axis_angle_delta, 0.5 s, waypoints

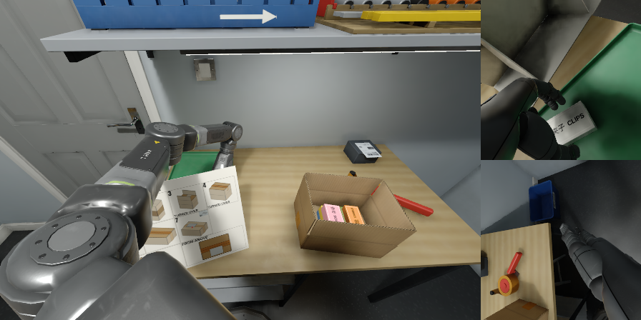R 481 -528 323, 42 82 -38, 42 -55 -72, 30, tips 55 104 74, 27 144 97, 4 153 102, -18 145 97, -40 122 85. L 433 450 53, 4 15 -99, 93 35 9, 63, tips 15 -8 124, 24 -86 126, 7 -86 126, -10 -40 66, -21 -39 59. Base. Head 37 42. Camera 60 49 656, 59 44 -68, 60 -80 0

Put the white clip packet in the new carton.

right position: 0.0 0.0 0.0; rotation: 0.31 0.95 0.06 0.3; gripper: 2.9; thumb: 0.0 0.0 0.0; index: 0.0 0.0 0.0; ring: 0.0 -0.1 0.0; little: 0.0 -0.1 0.1
left position: 0.0 0.0 -3.0; rotation: -0.53 -0.36 0.77 0.6; gripper: 6.3; thumb: 0.0 0.1 0.0; index: 0.0 0.1 0.0; middle: 0.0 0.0 0.0; ring: 0.0 0.0 0.0; little: 0.0 0.0 0.0
base: 0.0 0.0 0.0
head: -0.1 0.0
